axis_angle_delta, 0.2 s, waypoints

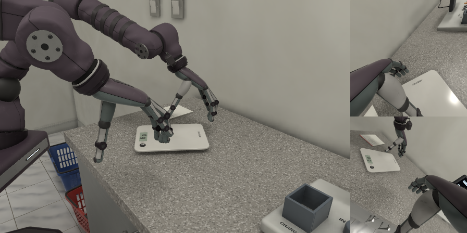R 633 -171 1017, 8 -4 -100, 72 69 3, 114, tips 15 -24 137, 21 110 141, 4 109 141, -13 110 136, -28 111 118. L 723 157 947, -9 -20 -97, -96 -23 14, 114, tips 15 24 137, 21 -109 141, 4 -109 140, -13 -110 136, -28 -111 118. Camera 793 -641 1292, -13 91 -40, 99 14 -1

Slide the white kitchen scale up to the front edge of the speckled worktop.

right position: 0.0 -0.1 0.1; rotation: -0.61 0.74 -0.29 0.2; thumb: 0.0 0.0 0.0; index: 0.0 0.0 0.0
left position: 0.0 0.0 0.0; rotation: 0.32 -0.54 0.78 0.1
